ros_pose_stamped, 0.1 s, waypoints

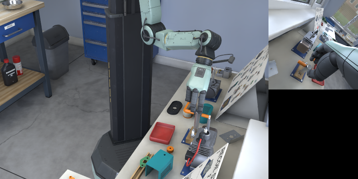R 578 69 154, 0 0 -100, 72 -70 0, 33, tips 19 30 149, 31 82 150, 8 82 150, -13 49 80. Camera 1486 -505 887, -80 27 -53, 31 95 0
pose: {position: {x: 0.5775, y: 0.0689, z: 0.1537}, orientation: {x: 0.921, y: 0.390, z: 0.001, w: 0.001}}
gripper: {position: 0.0334}
thumb: {thumb_x: 0.0192, thumb_y: 0.0297, thumb_z: 0.1487}
index: {index_x: 0.0312, index_y: 0.0822, index_z: 0.1500}
middle: {middle_x: 0.0078, middle_y: 0.0822, middle_z: 0.1496}
ring: {ring_x: -0.0133, ring_y: 0.0487, ring_z: 0.0799}

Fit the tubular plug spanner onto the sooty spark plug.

pose: {position: {x: 0.5767, y: 0.0692, z: 0.1343}, orientation: {x: 0.921, y: 0.390, z: 0.001, w: 0.001}}
gripper: {position: 0.0272}
thumb: {thumb_x: 0.0202, thumb_y: 0.0360, thumb_z: 0.1477}
index: {index_x: 0.0302, index_y: 0.0789, index_z: 0.1500}
middle: {middle_x: 0.0078, middle_y: 0.0801, middle_z: 0.1496}
ring: {ring_x: -0.0133, ring_y: 0.0487, ring_z: 0.0789}
